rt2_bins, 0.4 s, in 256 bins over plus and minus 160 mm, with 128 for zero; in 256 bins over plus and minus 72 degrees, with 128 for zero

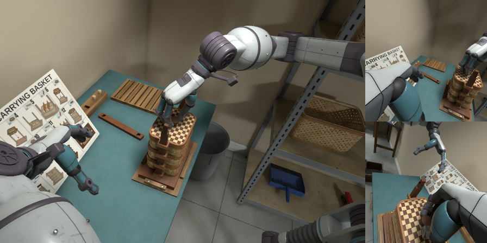R 597 -129 228, -1 1 -100, 74 67 0, 19, tips 16 39 152, 34 79 154, 9 78 154. L 742 134 255, -47 -35 -81, -61 80 0, 119, tips 21 26 145, 30 -142 146, 5 -143 148. Base. Camera 487 456 795, 10 -71 -69, -95 -28 15

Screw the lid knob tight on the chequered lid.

0 128 129 128 128 127 106 249 131 131 127 128 126 127 128 127 127 128 128 128 128 128 128 0 128 128 128 128 128 128 128 128 128 128 128 128
